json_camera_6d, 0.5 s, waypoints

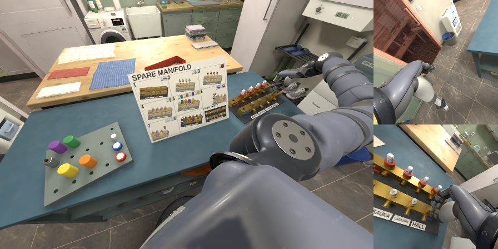R 505 -199 700, 0 61 79, -40 -73 56, 9, tips 15 35 124, 24 59 125, 6 59 125, -10 43 56, -22 42 51. L -568 410 46, 0 61 79, 96 22 -16, 96, tips 15 12 123, 21 -106 124, 4 -106 125, -13 -107 122, -28 -104 102. Base. Head -45 52. Camera 525, 0 -61 -79
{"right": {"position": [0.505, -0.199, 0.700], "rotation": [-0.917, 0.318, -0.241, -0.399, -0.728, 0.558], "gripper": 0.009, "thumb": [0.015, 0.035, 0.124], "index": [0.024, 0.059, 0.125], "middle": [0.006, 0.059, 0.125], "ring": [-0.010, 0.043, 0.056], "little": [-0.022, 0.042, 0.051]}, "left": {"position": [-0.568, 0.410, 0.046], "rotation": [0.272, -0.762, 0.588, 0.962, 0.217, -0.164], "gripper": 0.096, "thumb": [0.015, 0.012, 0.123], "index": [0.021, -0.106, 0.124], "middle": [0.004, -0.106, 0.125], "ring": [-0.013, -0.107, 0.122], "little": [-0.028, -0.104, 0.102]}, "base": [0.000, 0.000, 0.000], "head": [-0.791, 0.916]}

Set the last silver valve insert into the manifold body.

{"right": {"position": [0.505, -0.195, 0.706], "rotation": [-0.917, 0.318, -0.240, -0.399, -0.729, 0.557], "gripper": 0.000, "thumb": [0.016, 0.049, 0.119], "index": [0.023, 0.052, 0.123], "middle": [0.006, 0.052, 0.122], "ring": [-0.011, 0.043, 0.056], "little": [-0.022, 0.042, 0.051]}, "left": {"position": [-0.568, 0.410, 0.046], "rotation": [0.272, -0.762, 0.588, 0.962, 0.217, -0.164], "gripper": 0.096, "thumb": [0.015, 0.012, 0.123], "index": [0.021, -0.106, 0.124], "middle": [0.004, -0.106, 0.125], "ring": [-0.012, -0.107, 0.122], "little": [-0.028, -0.104, 0.102]}, "base": [0.000, 0.000, 0.000], "head": [-0.791, 0.916]}
